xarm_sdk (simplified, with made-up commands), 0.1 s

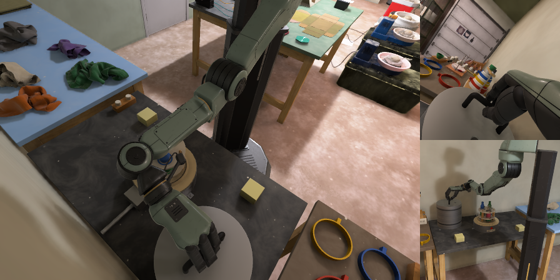R 689 -403 272, 43 26 -87, 74 45 50, 3, tips 20 43 148, 28 65 150, 5 65 149, -16 65 146. Base. Camera 794 -463 816, -60 20 -78, 23 97 8
arm.set_servo_cartesian([689.2, -402.6, 271.7, 150.0, 0.2, 121.4])
arm.set_gripper_position(24)
arm.move_thumb(20.1, 42.6, 148.5)
arm.move_index(28.0, 65.4, 149.7)
arm.move_middle(5.0, 64.5, 149.2)
arm.move_ring(-15.9, 64.8, 145.7)
base.move(0.0, 0.0, 0.0)

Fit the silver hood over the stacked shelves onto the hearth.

arm.set_servo_cartesian([688.4, -403.2, 279.1, 149.9, -0.1, 120.6])
arm.set_gripper_position(0)
arm.move_thumb(22.6, 68.1, 138.7)
arm.move_index(26.8, 51.9, 144.0)
arm.move_middle(5.5, 58.5, 146.5)
arm.move_ring(-15.4, 60.5, 144.1)
